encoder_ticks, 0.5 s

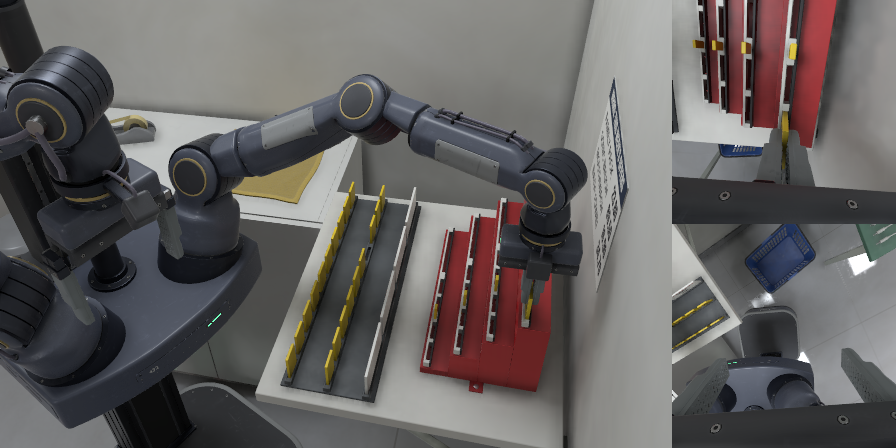R joints -19 11 16 70 -21 110 30, 377 -147 476, 0 0 -100, 0 -100 0, 110. L joints 16 57 31 37 -46 91 -63, 647 327 206, 0 0 -100, 90 43 0, 4. Torso joints 584. Base. Camera 886 -371 978, -50 56 -66, 77 63 -6
1829,2173,2231,2850,1815,3297,2392,110,2226,2693,2400,2467,1530,3084,1336,4,584,0,0,2048

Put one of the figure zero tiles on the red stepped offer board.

1829,2173,2231,2849,1815,3298,2392,110,2228,2692,2400,2470,1530,3082,1336,34,584,0,0,2048
